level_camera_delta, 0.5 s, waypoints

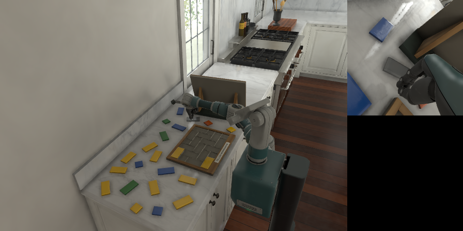R 56 1043 1533, 6 100 -5, 25 3 97, 0, tips 15 41 124, 23 50 125, 7 50 125, -10 41 61, -21 40 55. Base. Camera 1110, -4 55 83, 100 6 0

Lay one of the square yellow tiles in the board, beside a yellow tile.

R548499384502438493500t500504499i499498499m499498499r500500500l501499501 B500500500
